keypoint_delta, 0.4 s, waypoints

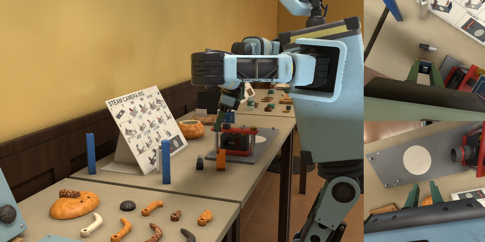R 258 318 1854, 0 100 -1, -39 -1 -92, 27. L 123 356 1474, -33 94 4, 11 0 99, 25. Base. Camera 1376, 0 22 97, 100 2 0

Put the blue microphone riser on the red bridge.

R500499500500501500500501500 L582430602506501491503501543
